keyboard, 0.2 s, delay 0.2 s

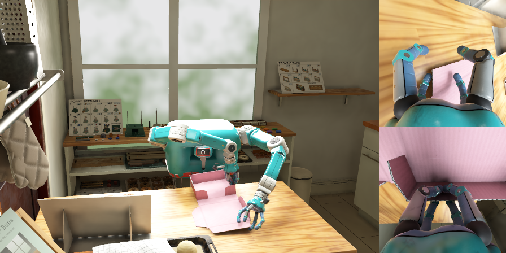R 250 821 1823, 14 99 1, 59 -10 80, 2, tips 0 -8 123, 8 0 123, 0 8 124, -8 0 122. L 274 843 1435, -48 65 -60, -41 -76 -50, 74, tips 0 43 123, 43 0 123, 0 -44 123, -43 0 123. Base. Camera 891, 0 27 96, 100 -2 0

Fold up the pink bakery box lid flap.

R> x2 L> w1
